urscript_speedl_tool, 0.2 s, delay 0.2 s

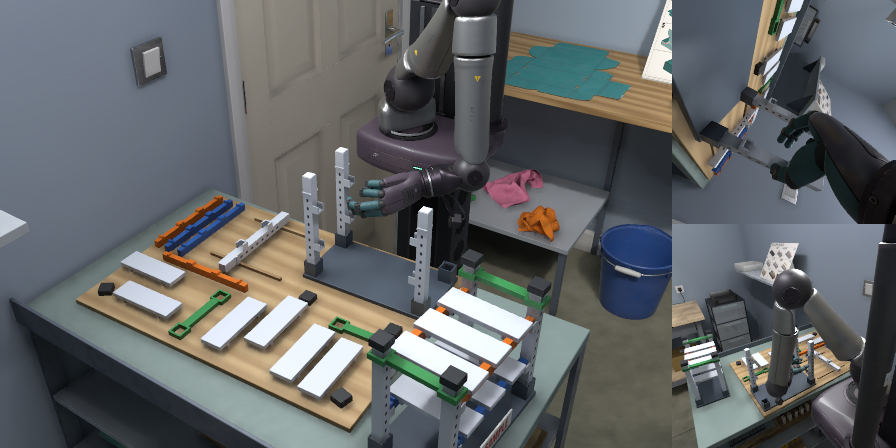R 29 815 1325, -83 22 51, -52 0 -85, 33, tips 15 23 124, 23 71 125, 6 70 125, -10 40 66, -21 39 59. Base. Camera 969, -1 55 83, 100 2 0

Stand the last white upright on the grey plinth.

speedl(in_tool([-0.124, 0.072, -0.052, 0.42, 0.39, 0.40]), a=5)
rq_move(167)
set_thumb([0.000, 0.000, 0.000])
set_index([0.000, 0.000, 0.000])
set_middle([0.000, 0.000, 0.000])
set_ring([0.000, 0.000, 0.000])
set_little([0.000, 0.000, 0.000])
set_base([0.000, 0.000, 0.00])
